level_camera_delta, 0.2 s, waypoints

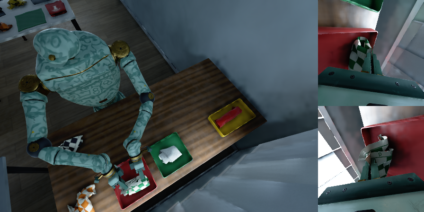R -188 903 -72, 52 65 -55, -33 75 58, 4. L -99 900 -21, 21 65 -73, 33 -75 -57, 4. Base. Camera 1005, 0 91 42, 100 0 0

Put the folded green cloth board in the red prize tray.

R495509507506500504496 L496509507506500504496 B500500500
